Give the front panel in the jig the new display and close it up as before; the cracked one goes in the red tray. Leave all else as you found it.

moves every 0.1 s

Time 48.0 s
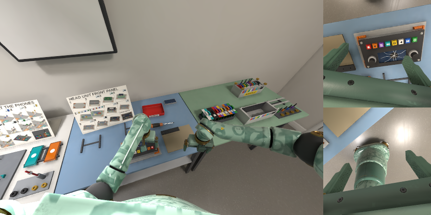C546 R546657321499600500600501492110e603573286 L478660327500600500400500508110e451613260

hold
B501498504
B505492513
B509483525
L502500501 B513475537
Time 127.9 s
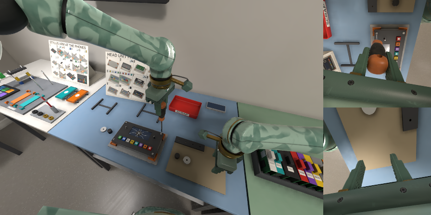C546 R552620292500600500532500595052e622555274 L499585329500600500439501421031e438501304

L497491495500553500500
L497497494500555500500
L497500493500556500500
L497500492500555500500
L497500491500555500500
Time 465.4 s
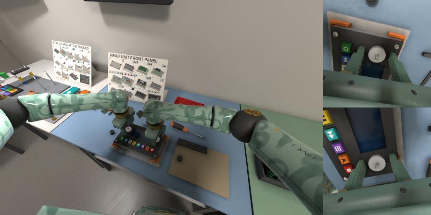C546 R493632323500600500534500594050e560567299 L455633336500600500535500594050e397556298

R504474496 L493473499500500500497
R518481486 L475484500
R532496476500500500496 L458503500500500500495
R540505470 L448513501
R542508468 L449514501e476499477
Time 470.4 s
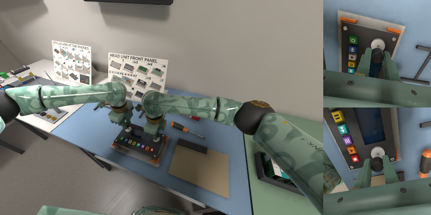C546 R493622322500600500534500594023e562561301 L456623336500600500535500594023e396550298

R500500500
hold
R500501500 L500500499
R500507501 L500506500
R500513501 L500512501
R500512500 L500511501
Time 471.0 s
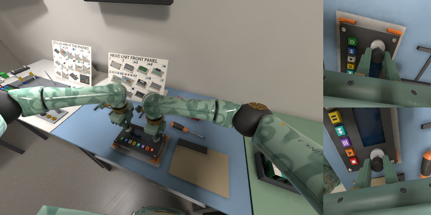C546 R493625323500600500534500594023e561563301 L456625336500600500535500594023e396552298

R500507500 L500507500
R500505499 L500505499
R500505499 L500505499
R500503500 L500504500
L500501500
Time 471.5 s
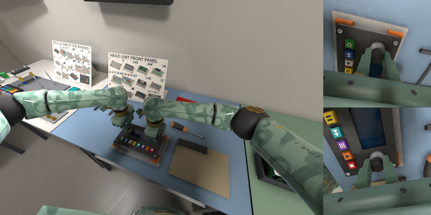C546 R493628323500600500534500594023e561565300 L456629336500600500535500594023e397554298

hold
hold
R500504500 L500504500
R500509500 L500509500
R500511500 L500510499
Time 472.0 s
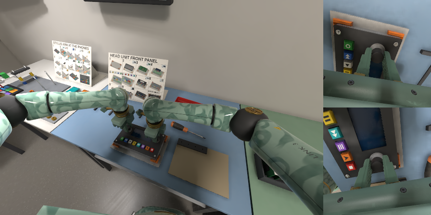C546 R492630323500600500534500594023e560566300 L456630337500600500535500594023e397555299

R500512500 L500511499
R500512500 L500512499
hold
R500511500
L500511499
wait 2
L500503499
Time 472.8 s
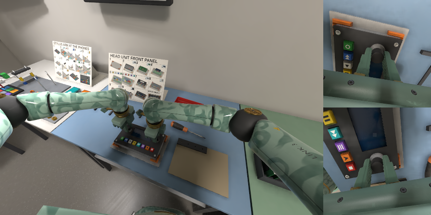C546 R492630324500600500534500594023e560566301 L455631337499600501535499594023e397555299

L500497499
L500496499
hold
hold
hold
R501504500 L501504500
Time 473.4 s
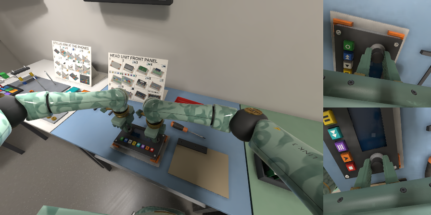C546 R492630323500600500534500594023e560566300 L455630336499600500535500594023e397555298

R501498500 L500510500
R500496500 L500510499
hold
hold
R500499500 L500505499
R500500500500500500521 L500500499
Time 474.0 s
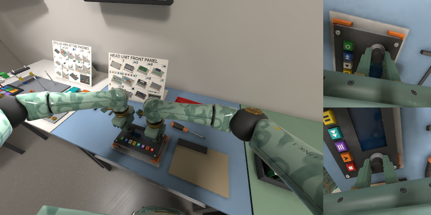C546 R492630323500600500534500594023e561566300 L456631336500600500535500594023e397555298

L500499499
R500500500
hold
R500497499 L500499500500500500521
R500483499
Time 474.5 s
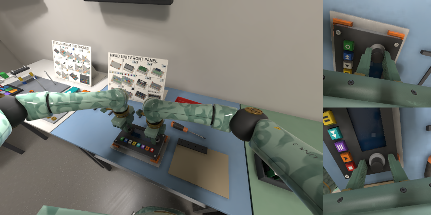C546 R492630323500600500534500594044e561566300 L456631336500600500535500594035e397555298

R502468499 L500497499
R510464496 L500483499
R520466492 L498468500
R531468488 L491463503
R535472486 L481466507
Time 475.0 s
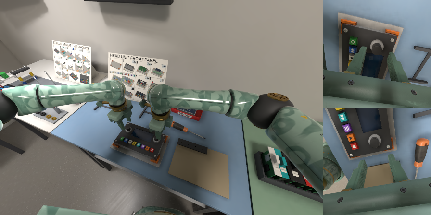C546 R501612320500600501534499594044e571554303 L454619337500600501535500594044e394549297

R523483490 L470468511
L466472513
L477484509
L492495503
hold
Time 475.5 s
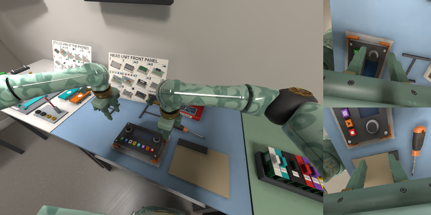C546 R507608318500600500534500594044e577550302 L442608341500600500535500594044e388543292

hold
hold
hold
L500500500
hold
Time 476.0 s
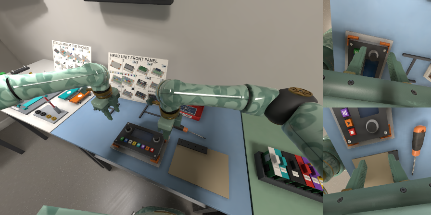C546 R507608318500600500534500594044e577550302 L441608341500600500535500594044e388543293

hold
hold
hold
hold
hold
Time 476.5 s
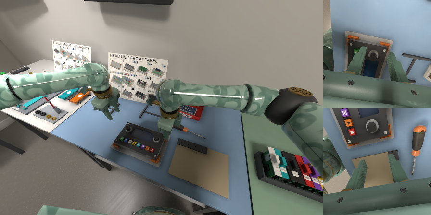C546 R506608318500600500534500594044e577550302 L441608341500600500535500594044e388543293

done
